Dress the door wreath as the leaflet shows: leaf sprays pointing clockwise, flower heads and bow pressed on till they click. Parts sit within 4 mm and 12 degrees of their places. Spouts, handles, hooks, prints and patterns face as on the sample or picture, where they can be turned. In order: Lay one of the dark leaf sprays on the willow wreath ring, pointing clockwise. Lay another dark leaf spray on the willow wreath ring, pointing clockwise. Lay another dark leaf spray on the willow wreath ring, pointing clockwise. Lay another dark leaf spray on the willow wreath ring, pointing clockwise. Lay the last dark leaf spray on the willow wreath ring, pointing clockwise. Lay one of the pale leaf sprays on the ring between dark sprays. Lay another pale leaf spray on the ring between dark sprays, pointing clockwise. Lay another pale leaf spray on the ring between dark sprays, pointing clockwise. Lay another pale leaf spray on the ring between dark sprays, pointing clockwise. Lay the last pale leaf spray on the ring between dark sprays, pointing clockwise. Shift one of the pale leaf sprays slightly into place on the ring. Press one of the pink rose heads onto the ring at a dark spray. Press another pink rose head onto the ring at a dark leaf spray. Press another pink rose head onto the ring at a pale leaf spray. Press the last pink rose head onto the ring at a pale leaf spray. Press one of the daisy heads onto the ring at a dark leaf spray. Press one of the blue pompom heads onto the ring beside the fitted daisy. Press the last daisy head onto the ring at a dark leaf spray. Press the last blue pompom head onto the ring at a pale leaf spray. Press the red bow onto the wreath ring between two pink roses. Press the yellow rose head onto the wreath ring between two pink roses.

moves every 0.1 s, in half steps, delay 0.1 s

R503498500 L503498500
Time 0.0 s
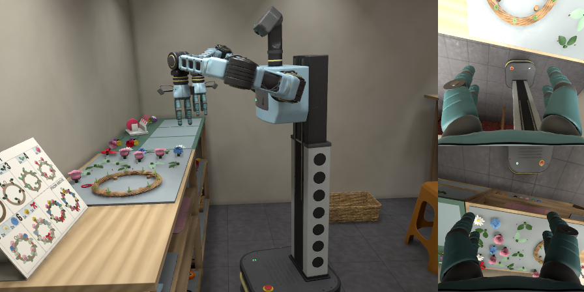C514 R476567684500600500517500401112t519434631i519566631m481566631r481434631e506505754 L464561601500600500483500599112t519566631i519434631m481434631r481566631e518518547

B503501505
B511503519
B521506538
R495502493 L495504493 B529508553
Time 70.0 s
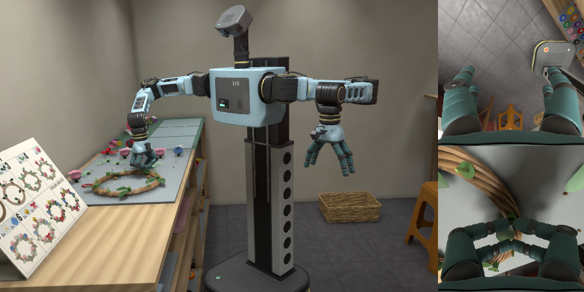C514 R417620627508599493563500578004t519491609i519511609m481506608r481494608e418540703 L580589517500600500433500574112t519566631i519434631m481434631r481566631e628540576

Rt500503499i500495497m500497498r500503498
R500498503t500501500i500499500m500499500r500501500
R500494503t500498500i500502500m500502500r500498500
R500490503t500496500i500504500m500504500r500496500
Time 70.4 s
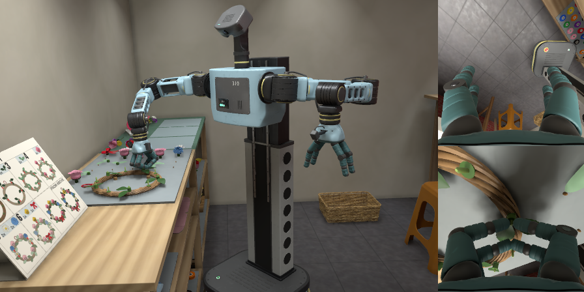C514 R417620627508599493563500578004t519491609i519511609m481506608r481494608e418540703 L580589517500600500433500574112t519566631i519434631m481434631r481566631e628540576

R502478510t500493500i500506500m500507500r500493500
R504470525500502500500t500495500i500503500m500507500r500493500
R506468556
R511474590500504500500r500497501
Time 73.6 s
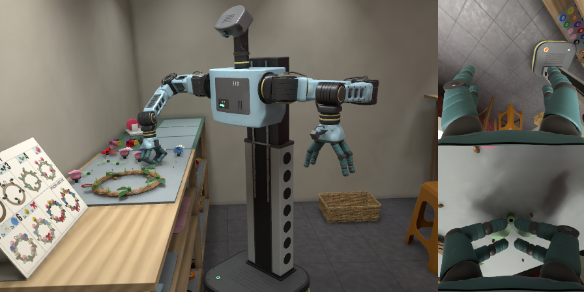C514 R420625662508599493567500574007t519489609i519512609m481511609r481489609e440538731 L580589517500600500433500574112t519566631i519434631m481434631r481566631e628541576

Rt500500499i500500499m500495500r500505500
Rt500499500m500495500r500505500
Rt500501499i500498499m500499499r500501499
Rt500504499i500495498m500497497r500503497
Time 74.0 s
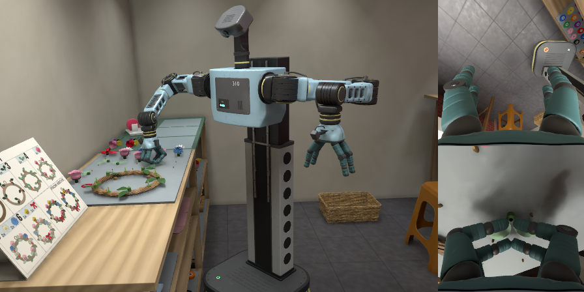C514 R420625662508599493567500574005t519489609i519511608m481507610r481493610e440538731 L581589517500600500433500574112t519566631i519434631m481434631r481566631e628541576

Rt500505498i500492496m500495495r500505495
Rt500505497i500492495m500494495
R499500501r500505496
R500496500
R500490500499500501500
R501474496499502501500
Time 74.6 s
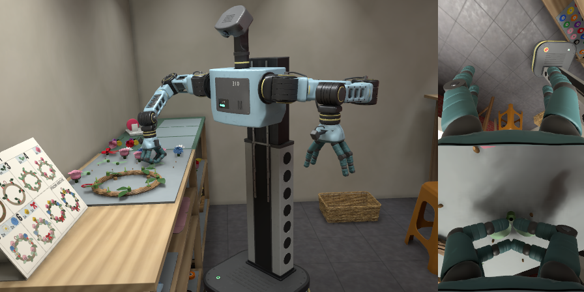C514 R420625662508599493567500574004t519490609i519511609m481506608r481494608e440538731 L581589517500600500433500574112t519566631i519434631m481434631r481566631e628541576

R504454487
R509436465500508500500
R517426432500512500500
R524430398500520500500
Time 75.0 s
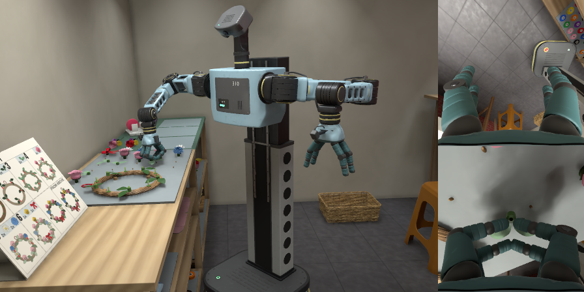C514 R421619660507599492569501573004t519490609i519511609m481506608r481494608e441538732 L581588517500600500433500574112t519566631i519434631m481434631r481566631e628541576

R531446367500526500500
R535466349501528499500
R538482338500530500500e390496353
R537492348499528499500e409492349
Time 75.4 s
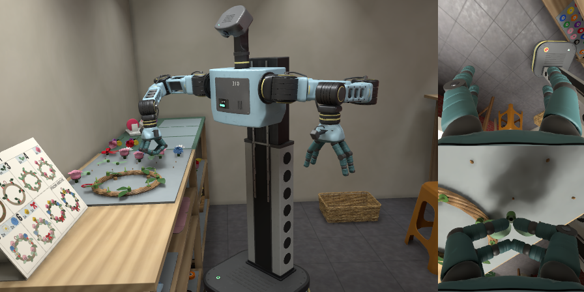C514 R425609641506600492577501563004t519490609i519511609m481506608r481494608e428538720 L581588517500600500433500574112t519566631i519434631m481434631r481566631e628541576

R532496368497526500500
R524500401497520500500
R516500437
R509500465497506500500
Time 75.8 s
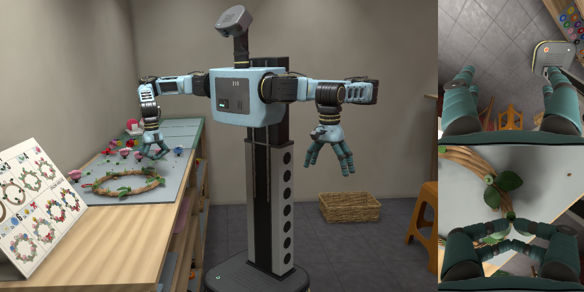C514 R430608618505600492586500551004t519490609i519511609m481506608r481494608e416537697 L580589517500600500433500574112t519566631i519434631m481434631r481566631e628540576

hold
R503502497
hold
hold
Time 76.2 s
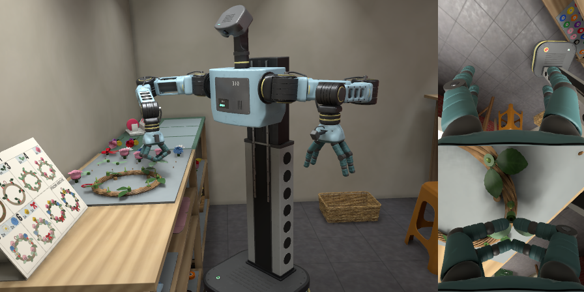C514 R431609614504599491587501549004t519490609i519511609m481506608r481494608e414537692 L580589517500600500433500574112t519566631i519434631m481434631r481566631e628540576

hold
R500500503
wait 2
R500508500501506499500
R499516499501512499500
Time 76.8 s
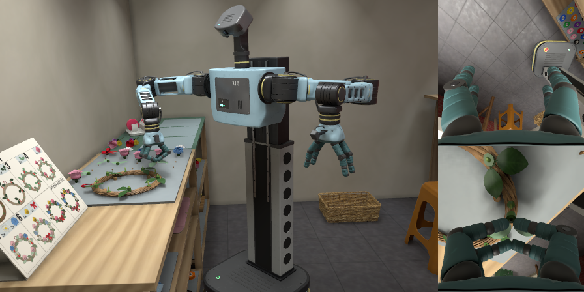C514 R431609614504599490587501549004t519490609i519511609m481506608r481494608e414537692 L580589517500600500433500574112t519566631i519434631m481434631r481566631e628540576

R499526499501514499500
R499530499
R500526500500506500500
R501520501
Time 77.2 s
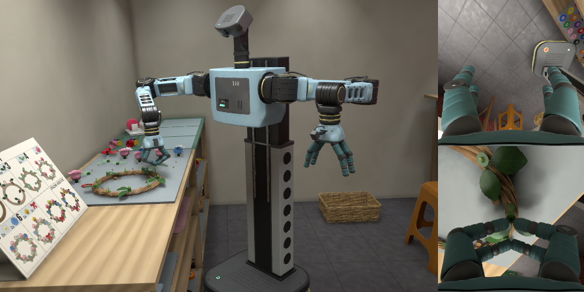C514 R431613613505599491590500543004t519490609i519511609m481506608r481494608e414539691 L580589517500600500433500574112t519566631i519434631m481434631r481566631e628540576

R500516503
R500518503
R500520503
R501522501
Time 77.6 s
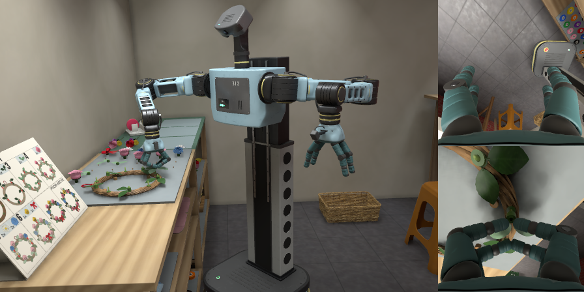C514 R431617613505599491591500542004t519490609i519511609m481506608r481494608e414540690 L580589517500600500433500574112t519566631i519434631m481434631r481566631e628540576

R501520501
R500516503
R500510503
hold
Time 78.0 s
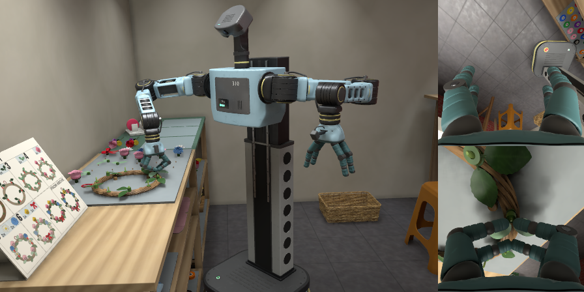C514 R431620613505599491591500543004t519490609i519511609m481506608r481494608e414541690 L580589517500600500433500574112t519566631i519434631m481434631r481566631e628540576

R501502501
hold
hold
Rt500503498i500495497m500498498r500502498
R500496503499500501500t500501500i500500501m500500501r500500501
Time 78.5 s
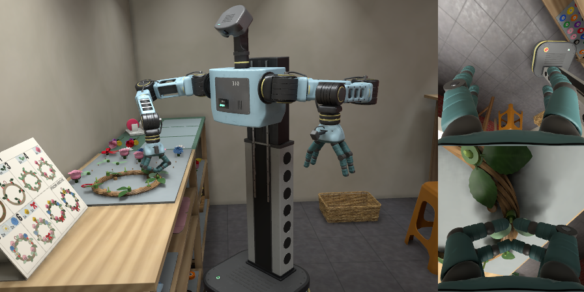C514 R431620613505599491591500543004t519490609i519511609m481506608r481494608e414542689 L580589517500600500433500574112t519566631i519434631m481434631r481566631e628540576

R500494503t500498500i500503500m500502500r500498500
R499488504t500495500i500505500m500504500r500496500
R492478509500502500500m500507499r500493499
R483470519500506500500t500496500m500507500r500493500
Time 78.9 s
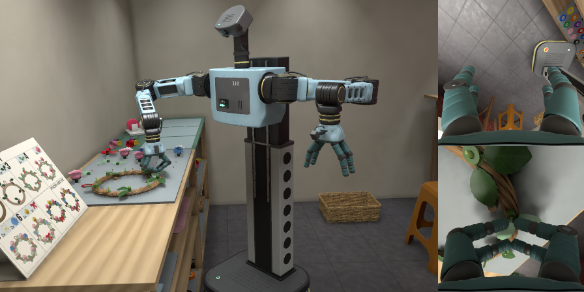C514 R431619613504599491591500543007t519489609i519512609m481508608r481492608e414541690 L580589517500600500433500574112t519566631i519434631m481434631r481566631e628540576

R458472541500514500500r500495501
R436478563500522500500m500503501r500497501
R409486587500530500500
R393492605500536500500
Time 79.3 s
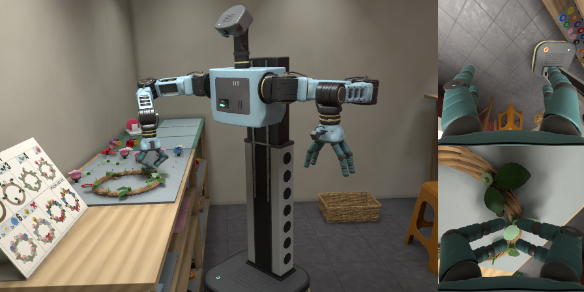C514 R425615618503599490593500537014t519485609i519515609m481514608r481486608e416540697 L580589517500600500433500574112t519566631i519434631m481434631r481566631e628540576

R380498616500540500500
R376500620500540500500
R374500623501540501500
R374498623501542501500
